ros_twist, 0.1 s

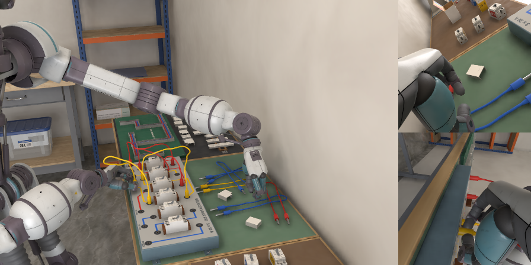R 412 148 59, 77 46 -44, -45 88 12, 0, tips 22 43 131, 28 70 134, 8 56 78. L 849 145 54, 2 -3 -100, -50 86 -4, 9, tips 24 -38 133, 26 -79 136, 8 -55 93. Base. Camera 1005 -1167 843, -24 89 -38, 97 24 -4

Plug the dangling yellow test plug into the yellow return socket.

right_twist: {linear: {x: 0.000, y: 0.000, z: 0.000}, angular: {x: 0.00, y: 0.00, z: 0.00}}
right_gripper: {position: 0.000}
right_thumb: {thumb_x: -0.011, thumb_y: -0.048, thumb_z: 0.031}
right_index: {index_x: -0.005, index_y: 0.039, index_z: 0.039}
right_middle: {middle_x: 0.000, middle_y: 0.000, middle_z: 0.000}
left_twist: {linear: {x: -0.049, y: -0.020, z: -0.117}, angular: {x: 0.00, y: 0.00, z: 0.00}}
left_gripper: {position: 0.009}
left_thumb: {thumb_x: 0.000, thumb_y: 0.000, thumb_z: 0.000}
left_index: {index_x: 0.000, index_y: 0.000, index_z: 0.000}
left_middle: {middle_x: 0.000, middle_y: 0.000, middle_z: 0.000}
cmd_vel: {linear: {x: 0.000, y: 0.000}, angular: {z: 0.00}}
